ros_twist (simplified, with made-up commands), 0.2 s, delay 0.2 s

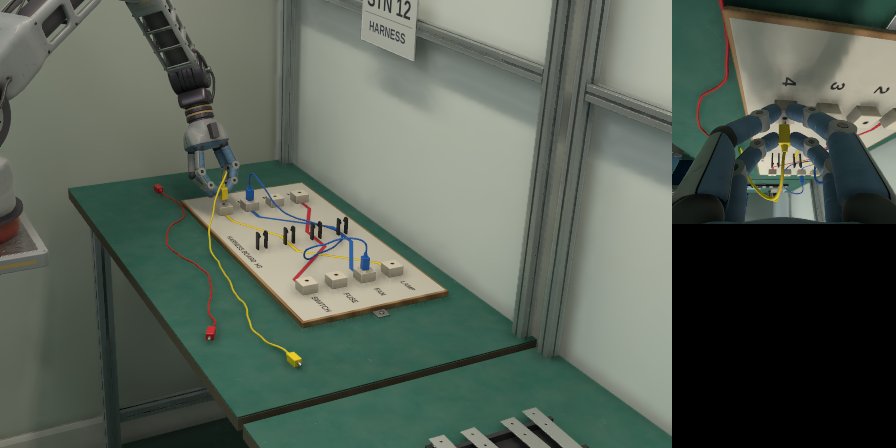R 789 241 61, 7 -47 -88, 99 13 0, 4, tips 18 -10 146, 18 10 146, -18 12 147, -18 -12 147. Base. Camera 54 -1577 817, 45 80 -39, 88 -48 4

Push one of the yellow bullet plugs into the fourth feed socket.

twist: {linear: {x: 0.002, y: -0.001, z: -0.014}, angular: {x: 0.00, y: 0.00, z: 0.00}}
gripper: {position: 0.004}
thumb: {thumb_x: 0.000, thumb_y: 0.000, thumb_z: 0.000}
index: {index_x: 0.000, index_y: 0.000, index_z: 0.000}
middle: {middle_x: 0.000, middle_y: -0.005, middle_z: -0.004}
ring: {ring_x: 0.000, ring_y: 0.002, ring_z: -0.005}
cmd_vel: {linear: {x: 0.000, y: 0.000}, angular: {z: 0.00}}
